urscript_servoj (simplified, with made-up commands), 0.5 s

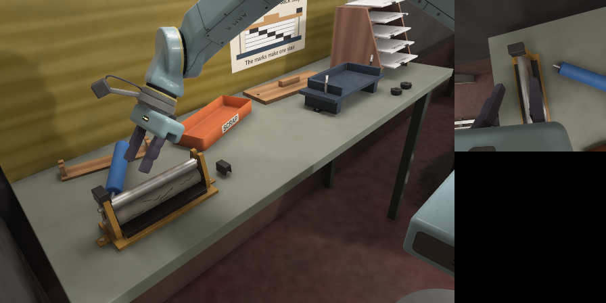R joints -45 50 -13 76 49 53 72, 547 506 125, 0 64 -77, 100 0 0, 43. Torso joints 423. Camera 65 682 410, 67 -54 -52, -66 -75 -7
servoj([-0.7897, 0.8743, -0.2276, 1.3266, 0.8612, 0.9329, 1.2489])
rq_move(102)
set_torso([0.423])

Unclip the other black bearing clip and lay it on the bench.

servoj([-0.8697, 1.0141, -0.2612, 1.0902, 0.8223, 0.9444, 1.4172])
